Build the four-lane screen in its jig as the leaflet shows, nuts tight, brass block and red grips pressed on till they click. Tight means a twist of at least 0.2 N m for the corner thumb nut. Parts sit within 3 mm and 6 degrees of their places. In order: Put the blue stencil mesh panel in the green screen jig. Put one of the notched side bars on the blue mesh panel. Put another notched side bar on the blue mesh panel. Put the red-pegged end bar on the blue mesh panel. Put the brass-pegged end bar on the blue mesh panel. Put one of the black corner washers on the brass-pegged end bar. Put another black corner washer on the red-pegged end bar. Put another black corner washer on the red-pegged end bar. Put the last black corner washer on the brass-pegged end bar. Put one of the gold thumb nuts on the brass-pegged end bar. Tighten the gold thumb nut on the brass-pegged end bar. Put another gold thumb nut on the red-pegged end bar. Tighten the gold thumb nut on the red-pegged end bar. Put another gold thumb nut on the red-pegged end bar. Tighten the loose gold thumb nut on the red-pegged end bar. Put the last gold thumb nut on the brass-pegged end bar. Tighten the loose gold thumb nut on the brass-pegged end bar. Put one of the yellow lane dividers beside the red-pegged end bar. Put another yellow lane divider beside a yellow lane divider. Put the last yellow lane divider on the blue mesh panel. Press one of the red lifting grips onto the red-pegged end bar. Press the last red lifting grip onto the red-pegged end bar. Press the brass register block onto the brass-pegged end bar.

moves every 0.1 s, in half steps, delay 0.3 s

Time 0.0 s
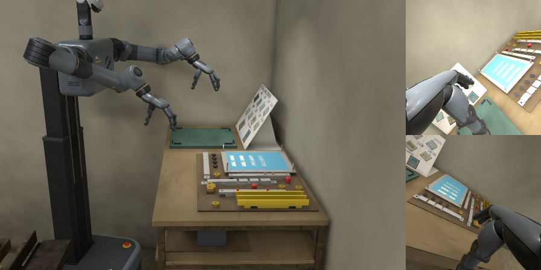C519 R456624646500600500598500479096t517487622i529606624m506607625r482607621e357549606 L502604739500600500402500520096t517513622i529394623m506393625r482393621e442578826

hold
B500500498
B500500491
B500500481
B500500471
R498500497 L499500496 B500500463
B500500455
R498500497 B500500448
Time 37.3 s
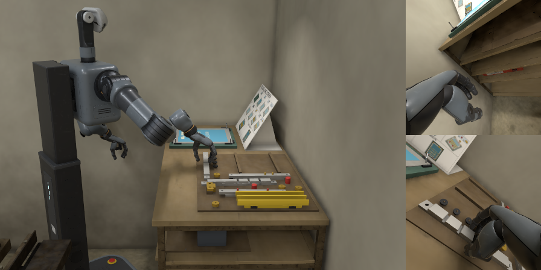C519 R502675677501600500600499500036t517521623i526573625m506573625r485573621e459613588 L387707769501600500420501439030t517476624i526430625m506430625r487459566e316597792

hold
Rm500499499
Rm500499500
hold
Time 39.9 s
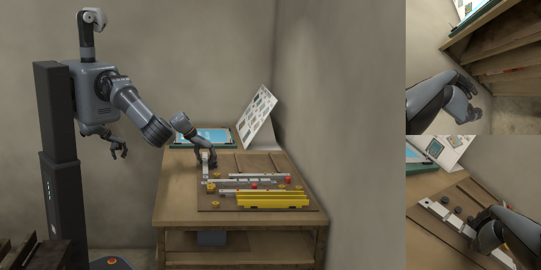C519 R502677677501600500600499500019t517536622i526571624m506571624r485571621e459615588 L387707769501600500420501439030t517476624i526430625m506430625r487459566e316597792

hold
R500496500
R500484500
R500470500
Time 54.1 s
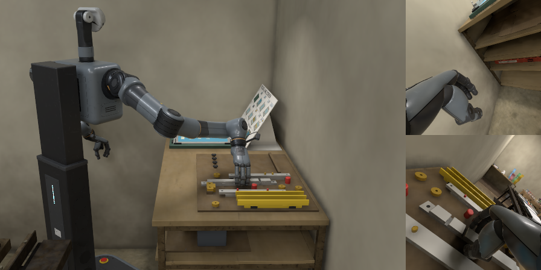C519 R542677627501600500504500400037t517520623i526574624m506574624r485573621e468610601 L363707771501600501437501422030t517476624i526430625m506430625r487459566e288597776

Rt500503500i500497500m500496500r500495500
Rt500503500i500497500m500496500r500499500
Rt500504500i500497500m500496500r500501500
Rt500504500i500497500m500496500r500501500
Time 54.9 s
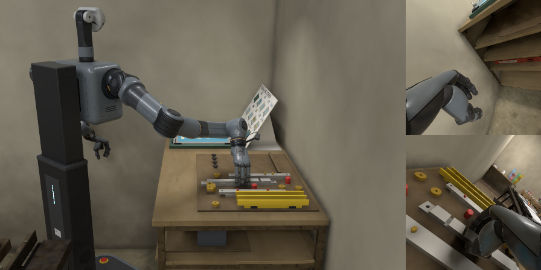C519 R542677627501600500504500400022t517527623i525566624m506566625r486567621e468610601 L363707771501600501437501422030t517476624i526430625m506430625r487459566e288597776

Rt503528489i499484495m500490496r500496499
Ri499486495
Rt503527490i499485495m500490496
Rr500496499
hold
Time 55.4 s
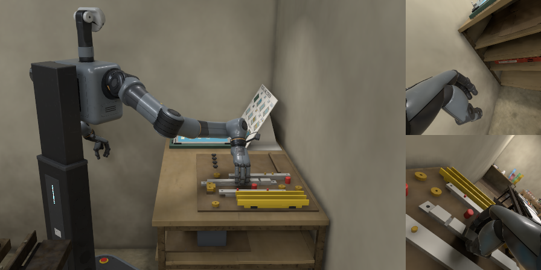C519 R542677627501600500504500400018t517530623i525565624m506565625r486566621e468610601 L363707771501600501437501422030t517476624i526430625m506430625r487459566e288597776

hold
R498482501500496500500
R497462505500490500500e497476487
R490438523500472500500e493462478
R482424545500454500500e490454475
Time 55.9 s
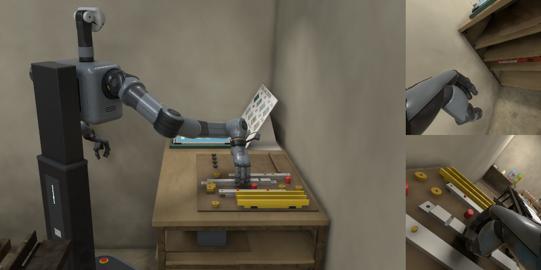C519 R542677627501600500505500400018t517530623i525565624m506565625r486565621e468610601 L363707771501600501437501422030t517476624i526430625m506430625r487459566e288597776

R472436571498442501500
R464458590498434501500
R463476595500432500500
R465486594501432502500e502474496
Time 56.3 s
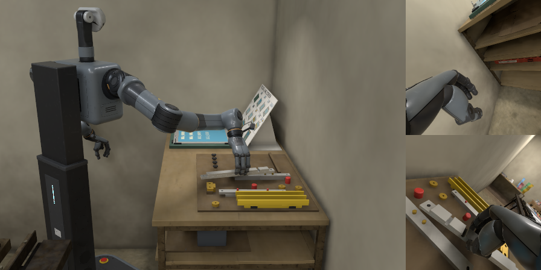C519 R540666632501600500525500403018t517530623i525565624m506565625r486565621e466603596 L363707771501600501437501422030t517476624i526430625m506430625r487459566e288597776

R465490591501430502500e506474501
R465494591501430502500e507478502
R464494590501432502500e509480505
R467496587501432502500e511480507
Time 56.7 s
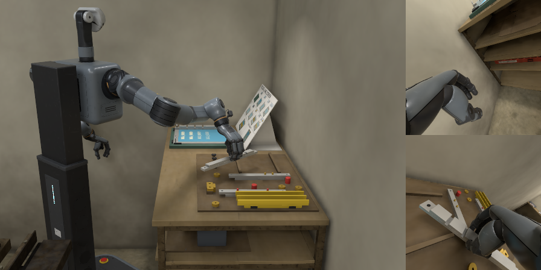C519 R533659652501600500569499428018t517530623i525565624m506565625r486565621e466597594 L363707771501600501437501422030t517476624i526430625m506430625r487459566e288597776

R469498586501432502500e513480510
R469496586502432499500e514480512
R469496586502430499500e521476517
R469498586501430502500e523474520
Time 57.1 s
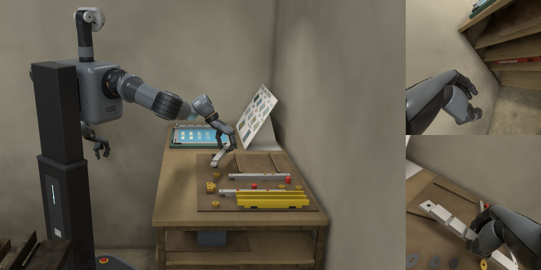C519 R525658672500600499596500472018t517530623i525565624m506565625r486565621e468592595 L363707771501600501437501422030t517476624i526430625m506430625r487459566e288597776

R467498587501432502500e528468529
R468498589503432500500e533456538
R470498590501432502500e536466545
R470498590501432502500e531516539
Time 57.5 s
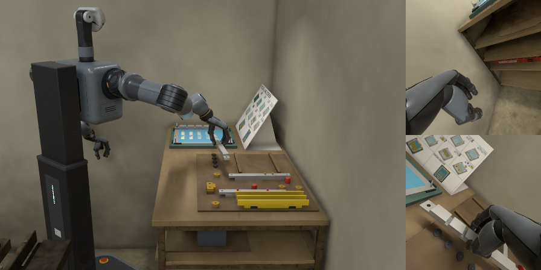C519 R518658691500600499597500525018t517530623i525565624m506565625r486565621e473586599 L363708771501600501437501422030t517476624i526430625m506430625r487459566e288597776

R471496595503432500500e529556533
R467498597503432500500
R464500603503430500500
R461500608500432500500
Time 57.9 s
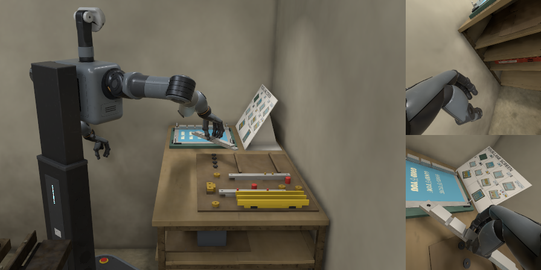C519 R510658710500600498572501570018t517530623i525565624m506565625r486565621e480582608 L363708771501600501437501422030t517476624i526430625m506430625r487459566e288597776

R462502604500438500500
R468506592503446500500
R479512557503464500500
R490514523503482500500
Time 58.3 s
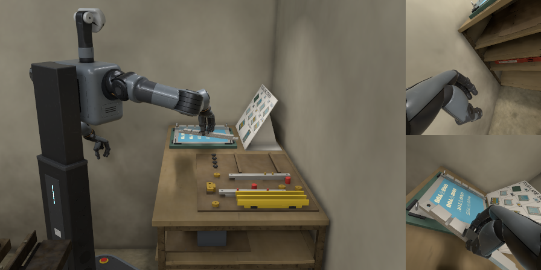C519 R503658732501600499528501596018t517530623i525565624m506565625r486565621e487597620 L363707771501600501437501422030t517476624i526430625m506430625r487459566e288597776

R498510504500492500500
R500502500500498500500
hold
hold
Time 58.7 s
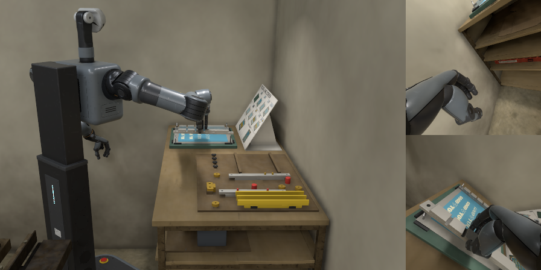C519 R498662745501600499499501600018t517530623i525565624m506565625r486565621e491605633 L363708771501600501437501422030t517476624i526430625m506430625r487459566e288597776

hold
hold
hold
R500498500
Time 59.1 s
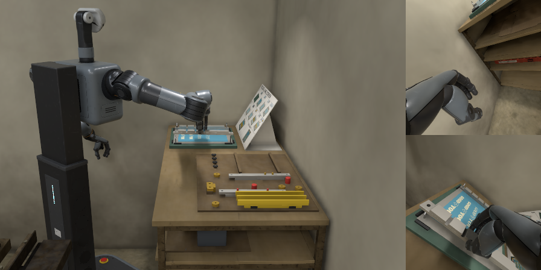C519 R498662746501600499498501600018t517530623i525565624m506565625r486565621e491605633 L363708771501600501437501422030t517476624i526430625m506430625r487459566e288597776

R500500500
R500502500502498499500
R499506498
R499510498
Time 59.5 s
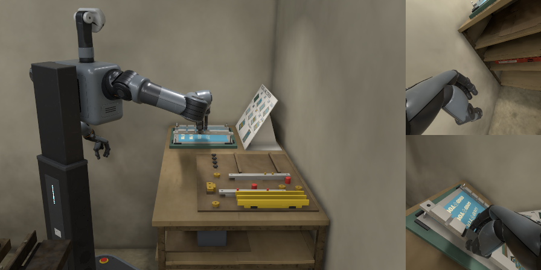C519 R498662745501600499499501600018t517530623i525565624m506565625r486565621e491605633 L363707771501600501437501422030t517476624i526430625m506430625r487459566e288597776

R499514498502500499500
R500514500
R500510500
R498506501
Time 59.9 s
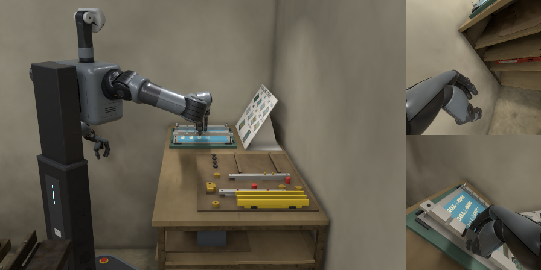C519 R498664745501600500498500600018t517530623i525565624m506565625r486565621e491605633 L363707771501600501437501422030t517476624i526430625m506430625r487459566e288597776

R498504501
hold
hold
hold
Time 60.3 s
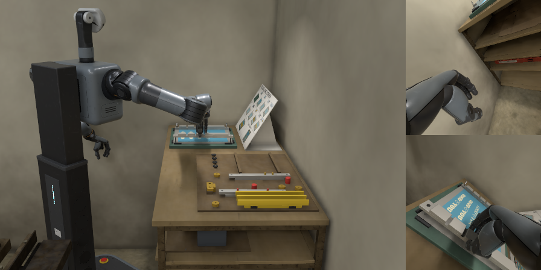C519 R498666746501600501498499600018t517530623i525565624m506565625r486565621e490607633 L363708771501600501437501422030t517476624i526430625m506430625r487459566e288597776

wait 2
R499504498
R499510498
R500520500
R500524500
R500524500
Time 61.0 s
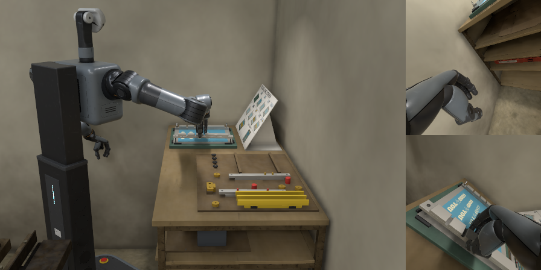C519 R498667745502600501498499600018t517530623i525565624m506565625r486565621e490607633 L363708771501600501437501422030t517476624i526430625m506430625r487459566e288597776

R500520500
R499520498
R499522498
hold
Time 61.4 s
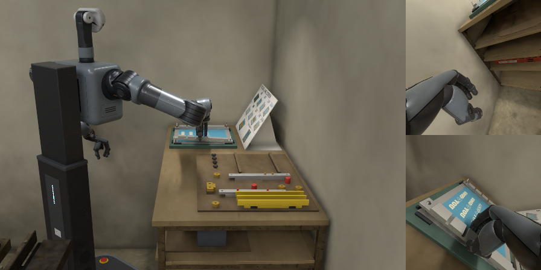C519 R498671746502600501498499600018t517530623i525564624m506565625r486565621e489609633 L363707771501600501437501422030t517476624i526430625m506430625r487459566e288597776

hold
hold
hold
hold
R500518497t505527490
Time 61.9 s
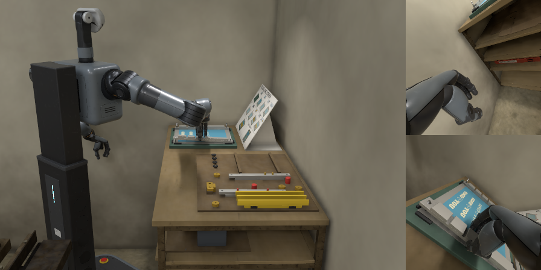C519 R498671746502600502498498600018t517530623i525564624m506564624r486565620e489610633 L363707771501600501437501422030t517476624i526430625m506430625r487459566e288597776

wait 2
R500516497
hold
R500514497
R500516497
R500518497497498500500
R500522497
R500528497
R500532497497502502500
R500530497
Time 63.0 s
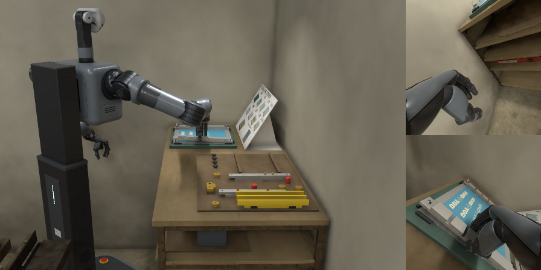C519 R498671746503600502496499600018t517530623i525564624m506564624r486564620e489610633 L363707771501600501437501422030t517476624i526430625m506430625r487459566e288597776

R500526497t503528489
hold
hold
hold
